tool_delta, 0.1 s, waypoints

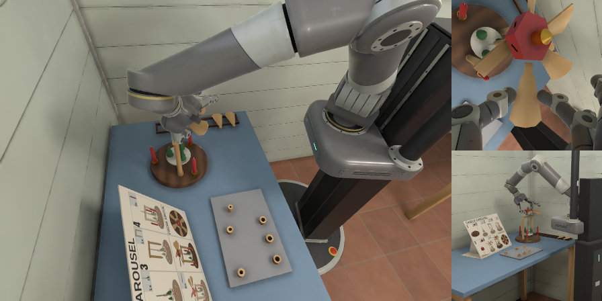R -76 493 530, 18 82 55, 41 -57 71, 30, tips 0 -28 176, 30 101 173, 0 26 178, -30 100 174. Base. Camera 774, 5 76 65, 100 -6 0

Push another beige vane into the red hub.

R505499500501501500485t500504499i500500500m500493498r500500500 B500500500
